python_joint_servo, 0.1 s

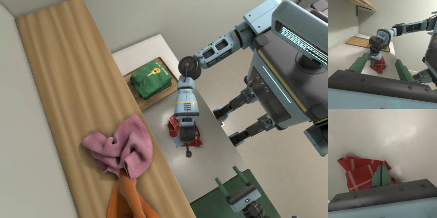R joints 87 8 -91 72 -112 79 -20, 494 0 14, 0 1 -100, 100 -5 0, 2. L joints 137 66 -147 107 -162 -51 53, 437 219 268, 9 -98 -17, -100 -9 0, 77. Torso joints 452. Base. Camera 670 117 1044, -15 -31 -94, -91 42 0
right.servo_j([1.510, 0.135, -1.580, 1.262, -1.949, 1.372, -0.356])
right.gripper.move(0.002)
left.servo_j([2.400, 1.143, -2.569, 1.873, -2.823, -0.892, 0.932])
left.gripper.move(0.077)
torso.move(0.452)
base.move(0.000, 0.000, 0.000)

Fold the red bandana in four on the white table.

right.servo_j([1.507, 0.138, -1.582, 1.265, -1.952, 1.368, -0.355])
right.gripper.move(0.000)
left.servo_j([2.400, 1.143, -2.568, 1.872, -2.823, -0.892, 0.933])
